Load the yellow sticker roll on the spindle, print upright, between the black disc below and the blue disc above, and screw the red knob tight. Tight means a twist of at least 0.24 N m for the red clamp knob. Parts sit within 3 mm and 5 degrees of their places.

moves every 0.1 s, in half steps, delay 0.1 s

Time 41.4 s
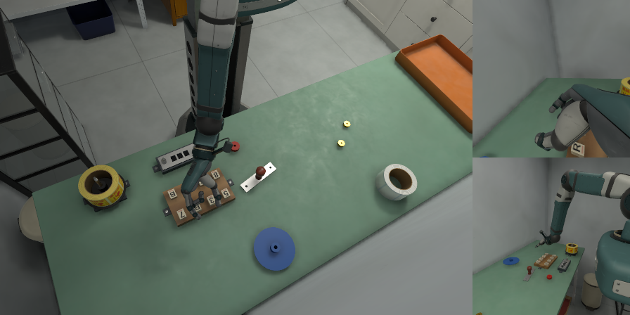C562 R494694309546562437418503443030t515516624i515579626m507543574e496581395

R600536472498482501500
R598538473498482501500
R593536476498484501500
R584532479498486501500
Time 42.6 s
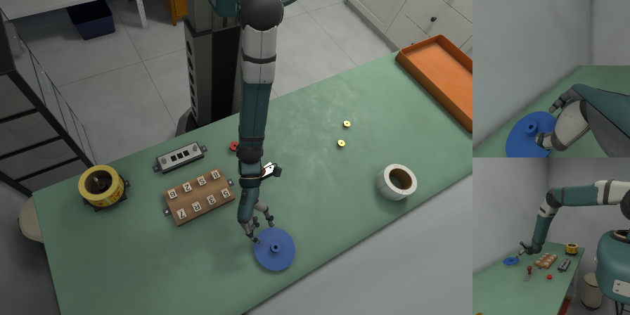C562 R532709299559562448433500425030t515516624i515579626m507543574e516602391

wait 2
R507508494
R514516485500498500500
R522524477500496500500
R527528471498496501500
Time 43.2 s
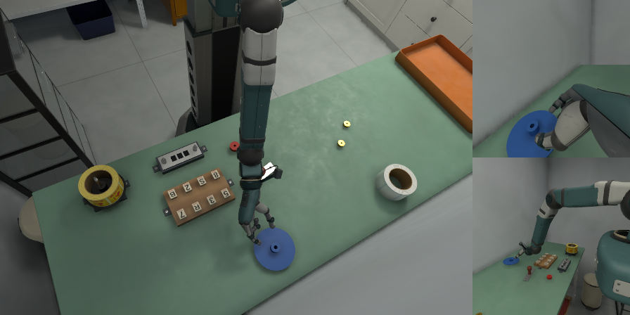C562 R534711298559562448434500425030t515516624i515579626m507543574e517604391

R527528473498496501500
R524526476500496500500t500505500i500495500
R518518482
R512512490t500505500i500495500
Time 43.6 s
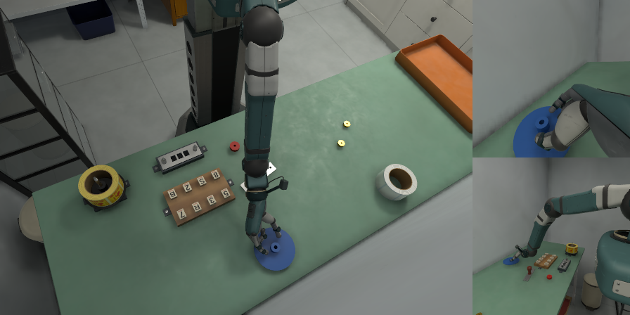C562 R540717292561562450436500423029t515517624i515577626m507543574e519615392

R505506496t500504500i500494500
R501502498t500503500i500494500
Rt500503500i500494500
Rt500503500i500494500
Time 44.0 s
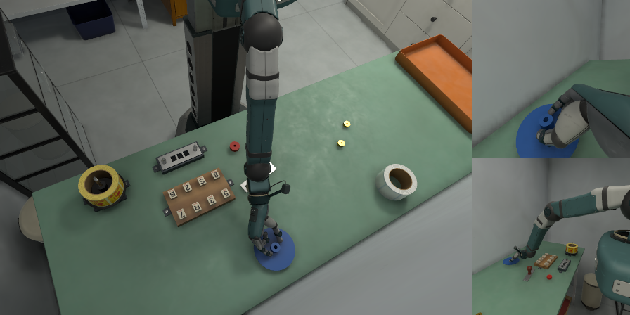C562 R541718291561562450437500423020t515522624i515570626m507543574e519618393

Rt500503500i500494500
Rt499504500i500494500
Ri501494500
Rt500502500i501495499
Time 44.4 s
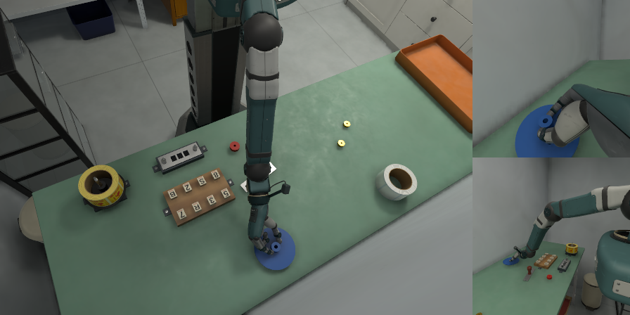C562 R541718291561562450437500423014t515525624i515564626m507543574e519618393

Rt501508498i502490497m500500498
Rt501515496i502485494m500500497
Rt501516495i502485494m500500497
Rt501517496i502484495m500500497
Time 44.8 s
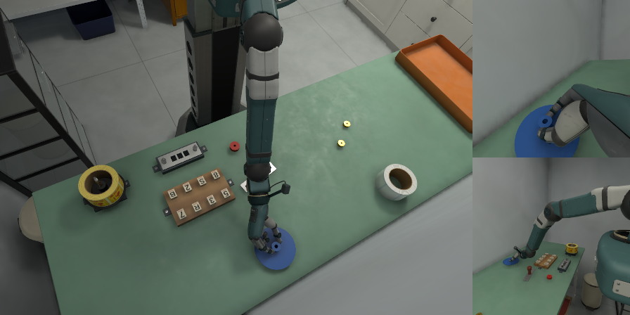C562 R541718291561562450437500423012t515526624i516561626m507544572e519618393

Rm500500497
Rt502517496m500500497
R500498500i503484494m500500497
R500486500
R500470500m500500497
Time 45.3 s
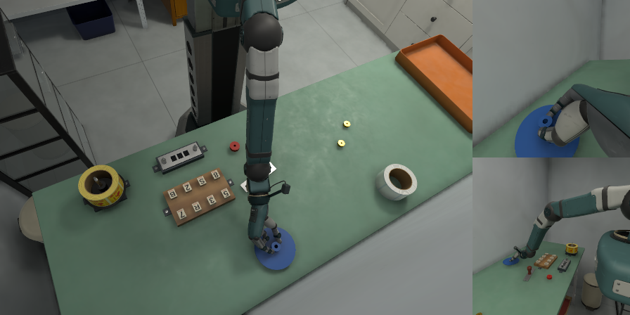C562 R541718291561562450437500423012t515526624i515561626m507544568e519618393

R500448500
R496430501m500500497
R487418504500502500500
R472416511500504500500
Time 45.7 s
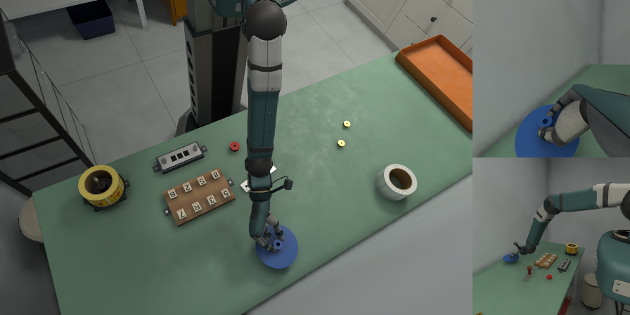C562 R541708291561562450437500423012t515526624i516561626m507544564e519607392

R449426517500508500500m500501499
R426442524500512500500
R409462531500514500500
R398480535500516500500
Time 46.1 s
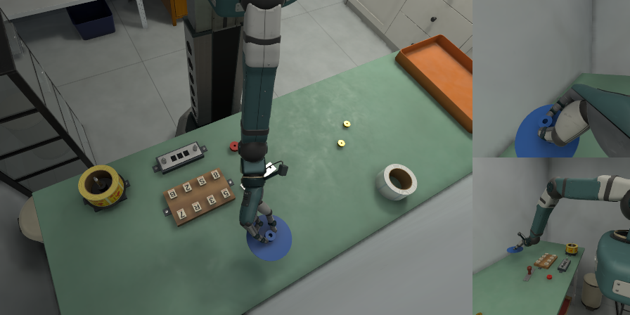C562 R530693294558561447432500426012t515526624i516561626m507545563e515590393

R393490534502518499500
R391492535502518499500
R391492535500518500500
R392492537500518500500
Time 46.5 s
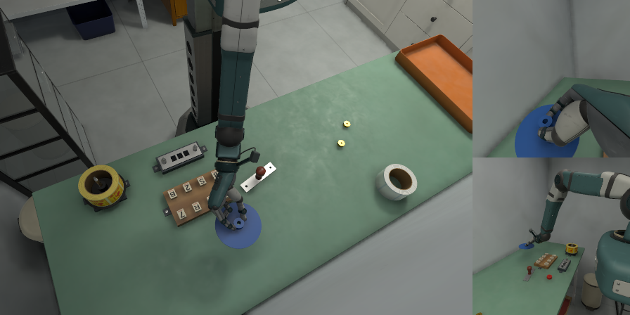C562 R508690301551562440424500435012t515526624i516561626m507545563e504582394

R392494537500518500500
R389494535500518500500
R389492535500520500500
R392492537500520500500
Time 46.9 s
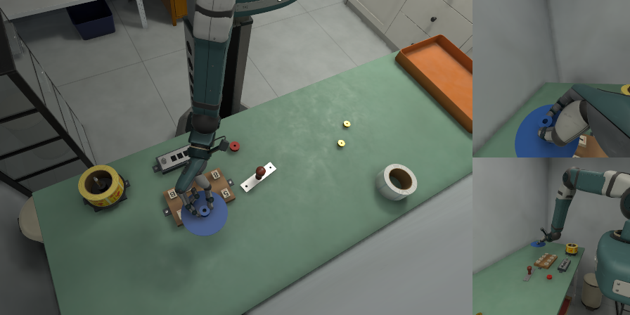C562 R485688309542561433416500446012t515526624i516561626m507545563e493578397

R392492537500520500500
R389492535501520502500
R389492535501520502500
R389492535500520500500
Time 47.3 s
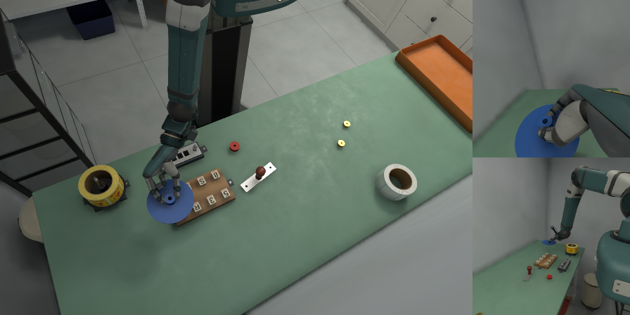C562 R462686316532562428409500459012t515526624i516561626m507545563e482576401

R390492537500520500500
R390492537500520500500t503517496i502485495
R392492537500518500500
R394492536500518500500
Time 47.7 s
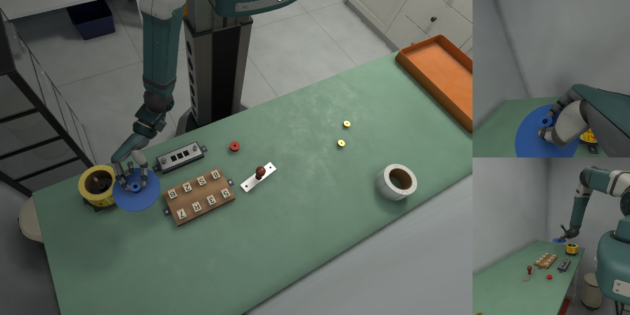C562 R439685323522561424404500473012t516526624i516561626m507545563e472575406

R405494533500516500500
R416494527500514500500
R432496523500512500500
R447496518501508502500
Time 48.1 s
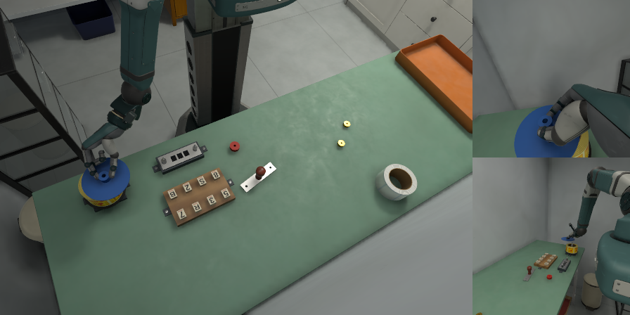C562 R419684329513562422401500484012t516526625i515562626m507545563e464576410

R463498515501506502500
R474498510500504500500
R485498507
hold
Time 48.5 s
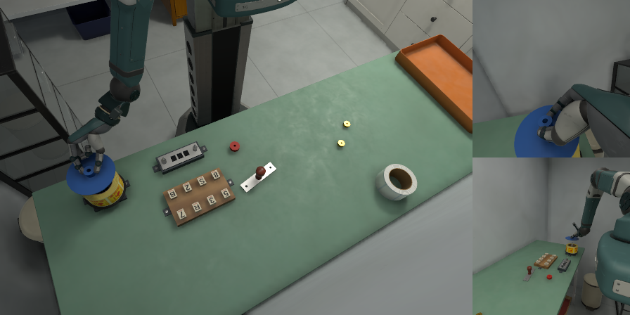C562 R410683332509562422401500489012t516526625i515562626m507545563e460576413

hold
hold
R502510499501498502500
R502520499501498504500
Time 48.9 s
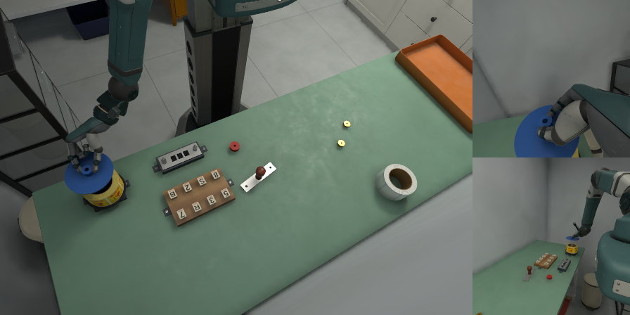C562 R409683333508562422401500489012t516526625i515562626m507545563e460576413

R502526499499498504500
R502526501
R502526501
R500526500
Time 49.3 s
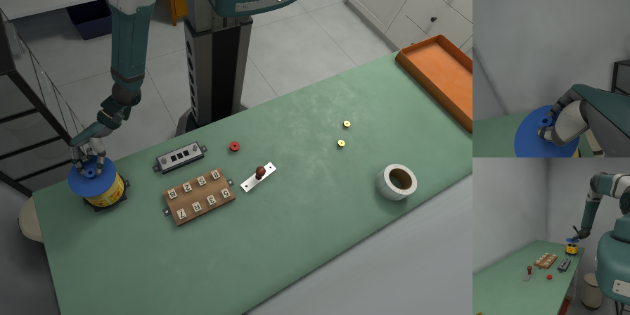C562 R410689332508562422401498488012t517526625i515562626m507545563e459581412

R500532500
R500538500
R500534500
R501528502
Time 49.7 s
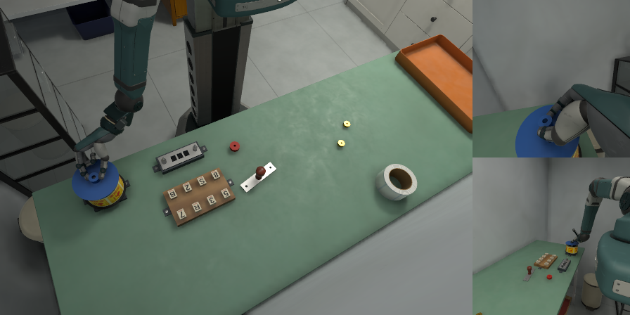C562 R410696332508562422401498488012t516527624i515562626m507545563e458587410

R501520502
R500514500
R500508500
Rt501512497i502487496
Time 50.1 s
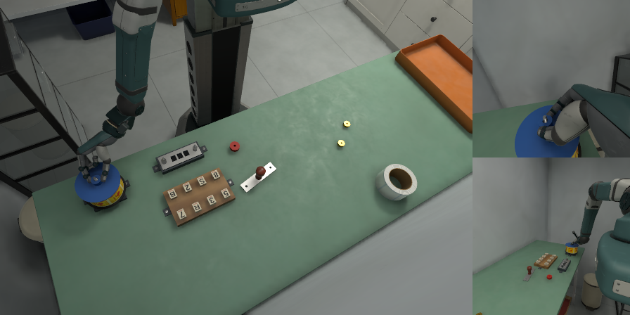C562 R410700332508562422401498488012t516527624i515562626m507545563e458591410

Rt500504499i500496499
Rt500499500i500501500
Rt500497500i500503500
Rt500495500i500505500
Rt500487499i500516499m500499505
